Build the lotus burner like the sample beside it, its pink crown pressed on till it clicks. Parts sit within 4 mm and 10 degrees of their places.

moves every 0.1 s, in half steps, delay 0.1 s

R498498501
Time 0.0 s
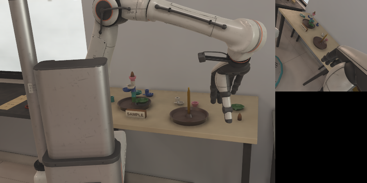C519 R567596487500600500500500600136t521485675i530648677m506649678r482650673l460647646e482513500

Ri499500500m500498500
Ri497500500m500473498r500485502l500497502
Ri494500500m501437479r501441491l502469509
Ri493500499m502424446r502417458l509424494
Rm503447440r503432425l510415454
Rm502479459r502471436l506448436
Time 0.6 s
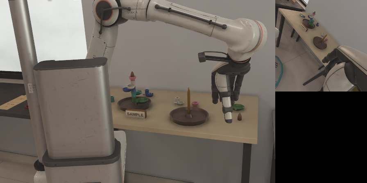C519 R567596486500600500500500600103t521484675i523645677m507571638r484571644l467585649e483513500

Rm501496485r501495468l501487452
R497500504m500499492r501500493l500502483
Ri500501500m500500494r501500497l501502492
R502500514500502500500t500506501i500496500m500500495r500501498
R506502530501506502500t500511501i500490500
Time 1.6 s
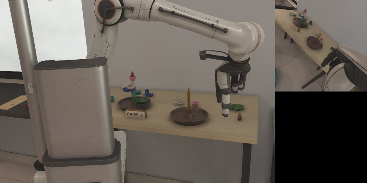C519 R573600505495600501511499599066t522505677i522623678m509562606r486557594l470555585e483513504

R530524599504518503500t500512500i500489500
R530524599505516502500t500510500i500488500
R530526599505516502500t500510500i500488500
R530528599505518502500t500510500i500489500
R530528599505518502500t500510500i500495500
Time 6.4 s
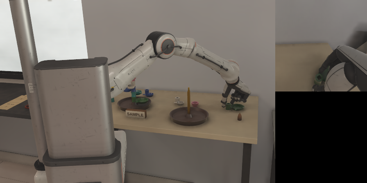C519 R618653640480593531584500554025t522534676i522599678m509562606r486557594l470555585e522554553

Rt500505500i500496500
Rt500504500i500495500
Rt500503500i500495500
Rt500503500i500495500
Rt500503500i500495500
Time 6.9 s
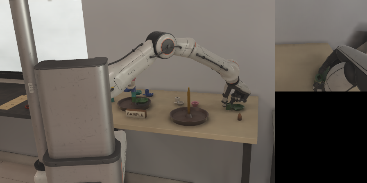C519 R618653640480593531584500554015t522541676i522593678m509562606r486557594l470555585e522554553

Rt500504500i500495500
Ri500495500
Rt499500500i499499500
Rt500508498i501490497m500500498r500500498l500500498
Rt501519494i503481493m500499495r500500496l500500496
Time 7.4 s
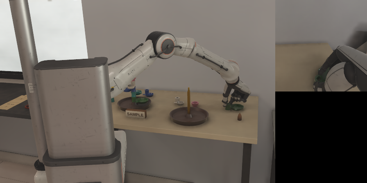C519 R618653640480593531584500554010t521543677i522588679m509562606r486557594l470555585e522554553

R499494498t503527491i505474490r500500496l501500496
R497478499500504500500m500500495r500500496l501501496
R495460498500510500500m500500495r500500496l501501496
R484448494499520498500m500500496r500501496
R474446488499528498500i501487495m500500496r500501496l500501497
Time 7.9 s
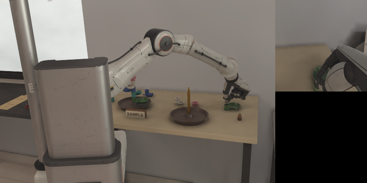C519 R618648640482593532587500549000t522558672i525573674m509561598r486557587l470556578e521551552

R469452486498530501500m500500496r500501496l500501497
R469460486498530501500t499492504i498509504m500501509r499499509l500499508
R472468489498526501500t499494504i498508504
R473470491497522499500t500497503i499506503
R484482494497512499500t500503501i500499501r500501502
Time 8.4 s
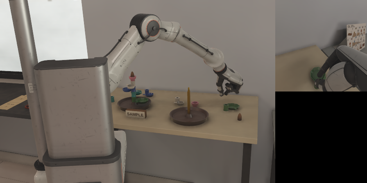C519 R611637637491593536597500524000t521552676i523581678m509562604r486556593l470556584e508535551

Rt500505500i500496500
Rt500505500i500496500
Rt500505500i500496500
Rt500503500i500496500
R499502498500494500500t500498500i500500501
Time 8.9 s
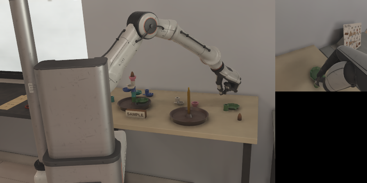C519 R610636636493593535598500521000t521558677i523577679m509562605r486557594l470556585e506533550

R504508498500488500500t500488501i499511501
R505514497500482500500t500481500i498520500
R507514497500478500500t500479500i498520499
R507514497502476499500t500487499
R508516498502476499500
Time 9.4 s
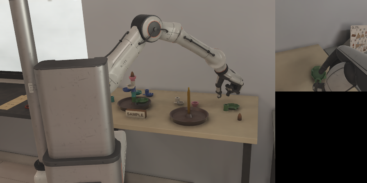C519 R611640636487594533594500535021t521537677i521596679m509562605r486557594l470556585e510536550

R508516498502476499500
R508514498502476499500t500499500
R506514499503478501500
R506512499501482502500
R502506499500490500500
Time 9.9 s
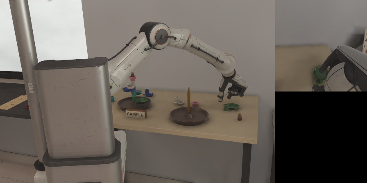C519 R613644636480593530583500555026t521534677i521599679m509562605r486557594l470556585e517544550

R499500498502496499500
hold
hold
R500510500
R503522501
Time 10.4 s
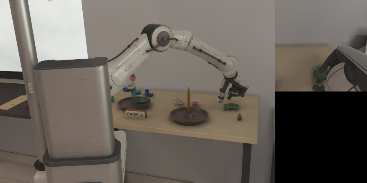C519 R613645636479593530582500558026t521533677i521599679m509562605r486557594l470556585e518546550

R503532501
R503532501500502500500
R500526500
R500518500
R500508500
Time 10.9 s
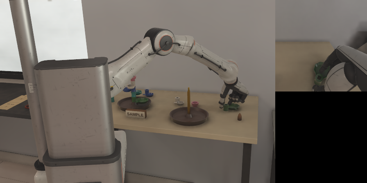C519 R614654637479593529582500557026t521533677i521599679m509562605r486557594l470556585e521550551

hold
hold
hold
Rt500506500i500493500
hold
Rt500505500i500492499
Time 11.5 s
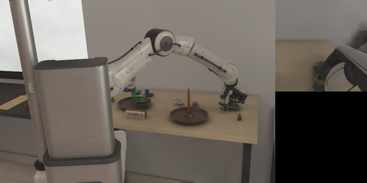C519 R614654637479593530582500557021t521537677i521595679m509562605r486557594l470556585e521551551

Rt500504500i501492500
Rt500504500
Rt500504500i501494500
Rt500501500
Rt501510497i502488496m500500498r500500498l500500498
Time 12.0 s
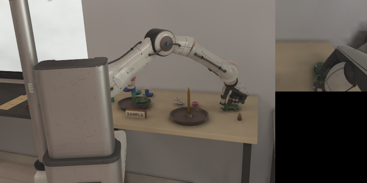C519 R614654637479593530582500557012t521541677i522587679m509562605r486557594l470556585e521551551

Rt502521493i503479492m500499495r500500496l501500496
Rt502528491i504473489r500500496
R497488499500502500500m500500495r500500496l501501496
R496470497500506500500m500500496r500500496l501501496
R491456495500516500500t502527491m500500496r500501496
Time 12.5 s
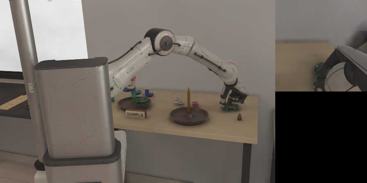C519 R614653637479593530583500556009t522543676i522584678m509562599r486557589l470557580e521550551

R483450493499526498500m500500496r500501496l500501497
R478454491499532498500m500500496r500501496l500501497
R478462491498532501500m500500496r500501496l500501497
R476472492498528501500m500500496r500501496l500501497
R479476493499524498500
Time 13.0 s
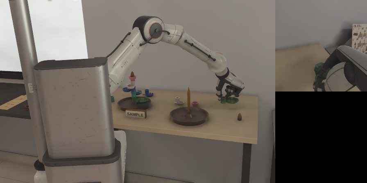C519 R610642635488593534594500533009t522543676i522584678m510562593r486558582l470558575e511538550

R481476493499522498500m500501497r499502498l500501498
R484480494498520501500
R484482494498518501500
R484482494498518501500
R484480494498518501500
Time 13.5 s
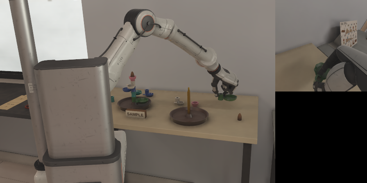C519 R606637634495593536599500514009t522543676i522584678m510563589r486560580l469559572e503531549

R481480493498520501500
R480478494500524500500
R476474492499528498500
R474470493497532499500
R473466491498534501500
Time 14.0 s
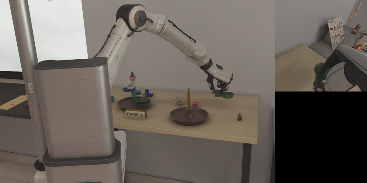C519 R601631632504593536600500490009t522543676i522584678m510563589r486560580l469559572e496526549

R471466492498536501500
R469466491497538499500
R469466491497538499500
R469466491498538501500
R471466492498538501500
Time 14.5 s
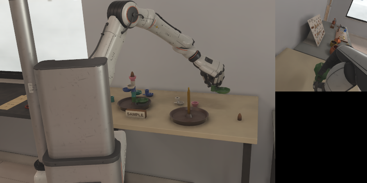C519 R595622630516593533590500457009t522543676i522584678m510563589r486560580l469559572e488522550

R471466492498538501500
R470468492498538501500
R470468492499538503500
R470470492499536503500
R469472491498538501500
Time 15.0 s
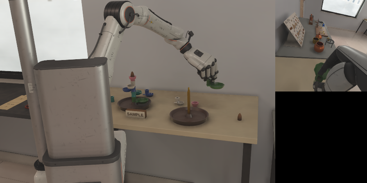C519 R588613627527593526569500428009t522543676i522584678m510563589r486560580l469559572e484522554

R466478490496538502500t500527491m499501500r500501499
R467480492497538504500
R464482491499538503500
R464486491498538501500
R463488489498538501500
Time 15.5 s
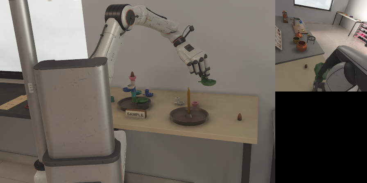C519 R580607624534593515539500408010t522543676i522584678m509564589r486561579l469560572e484526560

R463492489499538503500
R463496489499538503500
R461500488499538503500
R459502489499538503500
R458502487499538503500
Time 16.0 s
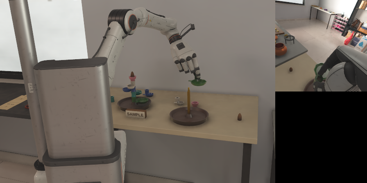C519 R570606621537593502505500400010t522543676i522584678m509564589r486561579l469560572e486531566

R458506487498538501500
R460506486500536500500
R465506488499532503500
R473502491499524503500
R484504494499514503500
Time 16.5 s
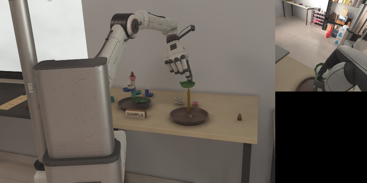C519 R561607618536593490473500404010t522543676i522584678m509564589r486561579l469560572e488535570

R491502495501506502500
hold
hold
R499498498
R501502497499496503500
R501508493499490503500
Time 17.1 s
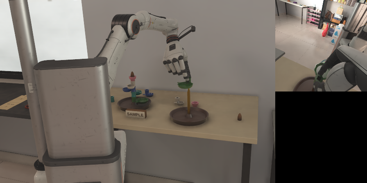C519 R559607617534593489468500405010t522543676i522584678m509564589r486561579l469560572e488536571

R501514493499488503500
R500516496
R499518498
R498518496
R498516496
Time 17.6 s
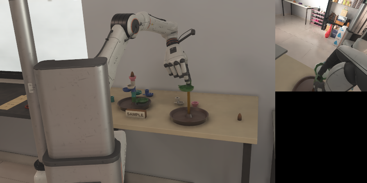C519 R560612617533594490475499403010t522543676i522584678m509564589r486561579l469560572e488536570

R496518497
R499518498
R499516498
R498522496
R498530496
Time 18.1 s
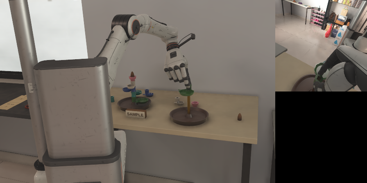C519 R560617617533594490474499403010t522543676i522584678m509564589r486561579l469560572e489537571

R499542498
R499552498
R496560497
R496560497
R498560496
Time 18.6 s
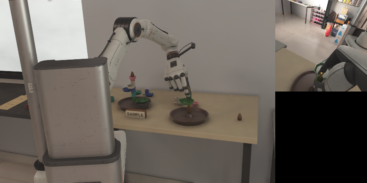C519 R560630616534594490474498403010t522543676i522584678m509564589r486561579l469560572e490540574

R498558496
R498548496
R498534496
R498522496
R496514497
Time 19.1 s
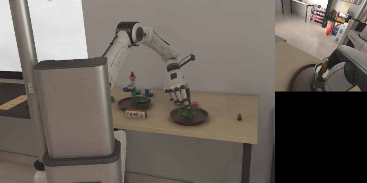C519 R560645616534594490474499403010t522543676i522584678m509564589r486561579l469560572e492545577

R497508499
R499502498
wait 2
Rt499514496i502486496
R498498496t500499500i500499500
Ri500501500
R496496497t500499500i500501500
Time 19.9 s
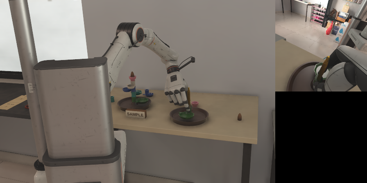C519 R560647616534594490475499403012t522541676i522585678m509564589r486561579l469560572e492545577

R485486501500498500500t500499500i500502500
R470474506500496500500t500498500i500503500
R452460507500492500500t500492500i499511500m500497504r500500504l501498504
R439452507500490500500i499512500m500499505r500498505l500498504
R427448504500486500500t499496500m500499510r500497510l501497508
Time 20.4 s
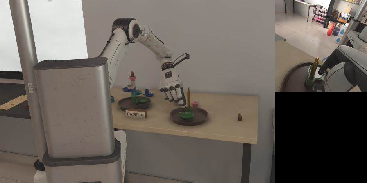C519 R552641618534594492479499402021t522535676i522594678m509562592r486560582l469558574e488541576

R415444503500482500500m500501507l500499505
R406444503500480500500m500500504r500500505l500500504
R405448506498480501500m500500503r500500503l501500502
R404454513498478501500m500500503r500500503l501500502
R402458518498478501500m500500503l501500502
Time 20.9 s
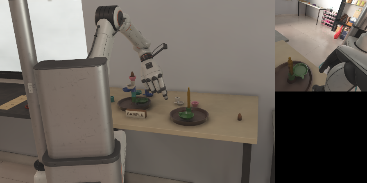C519 R528627620535594499497499400026t521533676i521600678m509562600r486558591l469556582e473527567

R401466526500478500500m500500503r500500502l500500502
R404472531500478500500m500500503l500499502
R405480537498478501500m500500503
R407486543499478503500
R405492548501478502500l501500500
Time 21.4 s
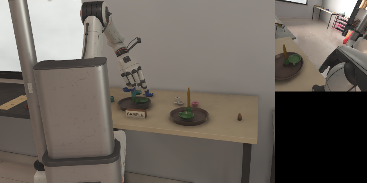C519 R501620630535593506519499402026t521533676i521600678m509562605r486557594l469555585e459522563

R408494549501478502500
R410496552501478502500
R410496552501478502500
R411496554503478501500
R413500553503478501500
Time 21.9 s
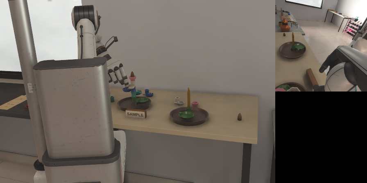C519 R476618645533593513539499408026t521533676i521600678m509562605r486558594l470556584e449525568

R416506561501476502500
R423514566501474502500
R434526574503472501500
R450538580503472501500
R467548583503472501500
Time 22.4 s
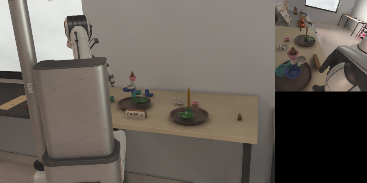C519 R454622663530593520559498419026t521533676i521600678m509562605r486558594l470556584e438535577

R485556583504474503500
R496562584504474503500
R507566583504476503500
R511564577503478501500
R513554567504480500500
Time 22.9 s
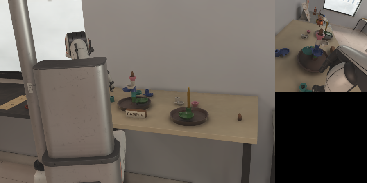C519 R450639686524594525576498435026t521533676i521600678m509562605r486558594l470556584e433554590

R511540550505484502500
R509526533504490503500
R508510516503494501500
hold
R504498500
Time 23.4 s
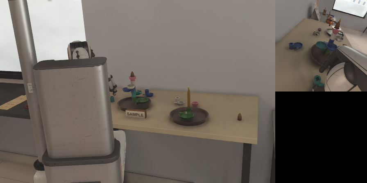C519 R452647696521594529582499443026t521533676i521600678m509562605r486558594l470556584e433566596

hold
R504500498
R507506497
R513514496503500501500
R513520496
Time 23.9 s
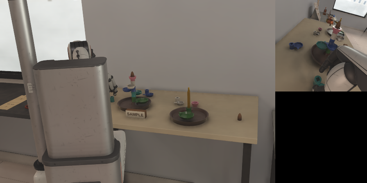C519 R453649697521593529582500443026t521533676i521600678m509562605r486558594l470556584e433565596

R507522497
R503522496
R502518499
R502508499
hold
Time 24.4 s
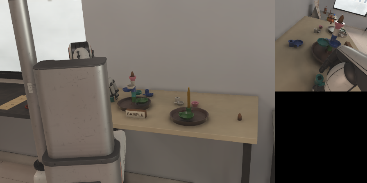C519 R454654696521593530582500443026t521533676i521600678m509562605r486558594l470556584e434566596

hold
hold
hold
R504498498
hold
hold
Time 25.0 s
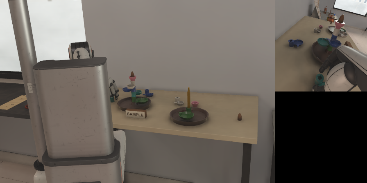C519 R454654696521593530582500443026t521534676i521600678m509562605r486558594l470556584e434566596

hold
Rt500504500i500494500
hold
Rt500504500i500494499
Rt500504500i500494499
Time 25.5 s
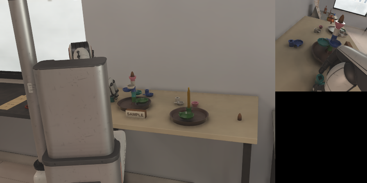C519 R454654696521593530582500443020t521537676i522595678m509562605r486558594l470556584e434566596

Ri500495500
Rt500504500
Rt500504500i500496500
Rt500504500i500495500
Rt500504500i500495500
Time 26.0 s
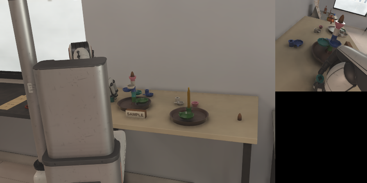C519 R454654696521593530582500443011t522543676i522589678m509562605r486558594l470556584e434566596

Rt500503499i500496499
Rt501510498i502491497m500500496r500500496l500500497
Rt501515496i502486495m500499495l501500496
R503488496t501516495i502486495m500500495r500500496
R503470496500496500500t501517495i502484495m500500495r500500496l501501496
R505444496500488500500m500500496r500500496
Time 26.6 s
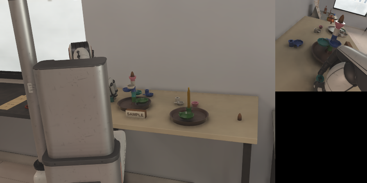C519 R454654696521593530582500443008t521544676i522586678m509562601r486557590l470556581e434565596

R510422493500480500500t502518495i503482495m500500496r500501496l501501497
R514410489501472502500t502521494i503479493m500500496r500501496l500501497
R518408487500466500500t503524493i504477492m500500496r499501496l500501497
R520402486500464500500t503527491i504475490m500500496r499501496l500501497
R519404484498464501500m500500496r499501497l500501497
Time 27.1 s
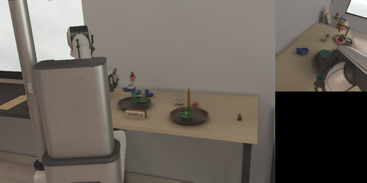C519 R457634695513593534593501462008t521545676i522585678m510562594r486558584l470558575e437544585

R520402486500464500500m500501496r500502497l500501498
R520404486500464500500
R522408485500464500500
R523412484500464500500m500501499r499502499
R528420480500464500500
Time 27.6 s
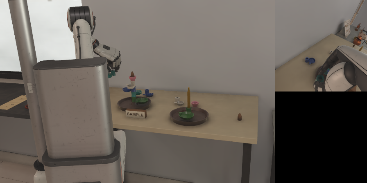C519 R461609691501593536600501496008t521545676i522585678m510563589r486560580l469559572e445524566

R535430476500464500500
R541440474500462500500
R545452469500464500500
R553464463500464500500
R558476459501462502500
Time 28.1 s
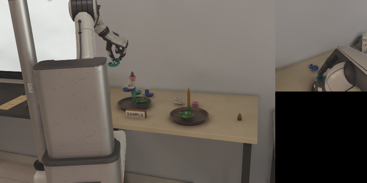C519 R470591685489594533595500532008t521545676i522585678m510564589r485561579l469559572e452513547

R563486456501462502500
R564496453501466502500
R562504454502470499500
R558508459502474499500
R553510463500476500500
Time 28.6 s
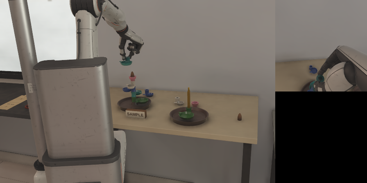C519 R486589673478593528579500562008t521545676i522585678m510564589r485561579l469559572e457509532

R548510466500478500500
R546510467500478500500
R544508467500478500500
R544510467500478500500
R548510466500478500500
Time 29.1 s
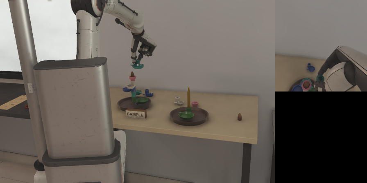C519 R498592664472593523563500577008t521545676i522585678m510564589r485561579l469559572e460509529

R551512464500476500500
R554512460500474500500
R561514455500470500500
R566514453500468500500
R573518449500464500500t504527491
